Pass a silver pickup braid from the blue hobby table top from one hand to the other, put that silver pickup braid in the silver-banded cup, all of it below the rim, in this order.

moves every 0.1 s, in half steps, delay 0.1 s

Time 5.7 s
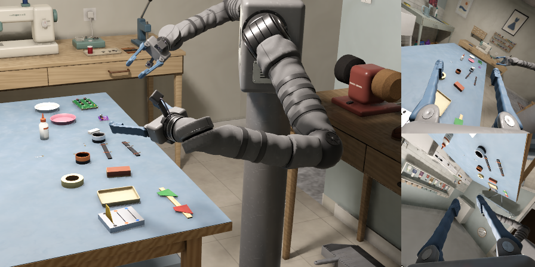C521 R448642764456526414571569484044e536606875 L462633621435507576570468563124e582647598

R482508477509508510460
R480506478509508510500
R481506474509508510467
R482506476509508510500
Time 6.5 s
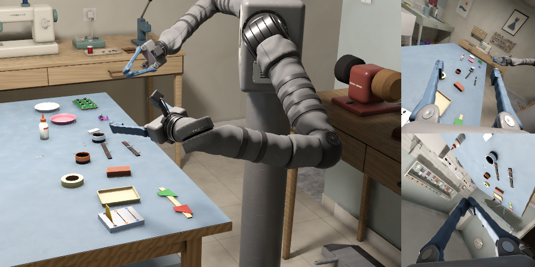C521 R441644754444526421559580485000e521597872 L462633621435507576570468563124e582647598

R465518465519516518500
R461518458519518520500e402476441
R444520435526524531500e374500411
R425526411534530541500e352540379
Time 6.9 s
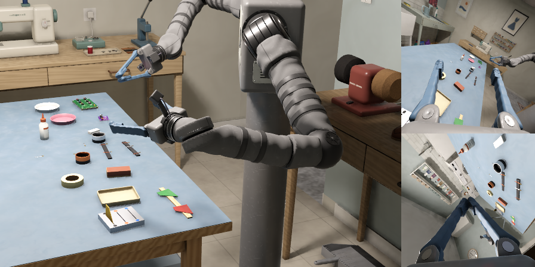C521 R435647748435527429548587489000e505589864 L462633621435507576570468563124e582647598

R417532394541536542500e342564346
R420536389541542534500e356578324
R433536392536544514500
R445538396529548493500
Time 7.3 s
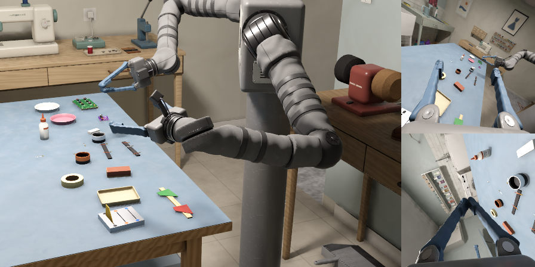C521 R421652731417524450526596502000e481596841 L462633621435507576571468563124e582647598

R458540401522552472500
R467544403516554455500
R476546405512556446500
R478546409509554442500
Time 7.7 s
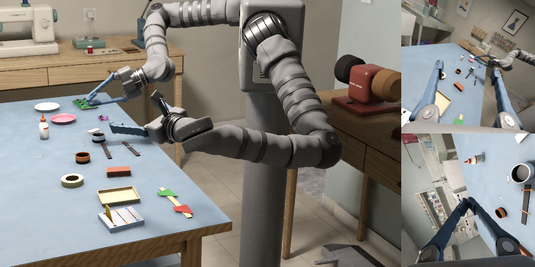C521 R413659715412542479542591505000e467605811 L462633621435507576571468563124e582647598

R482550416506550447500
R482556430506542455500
R482568451503530469500
R481576472502518481500
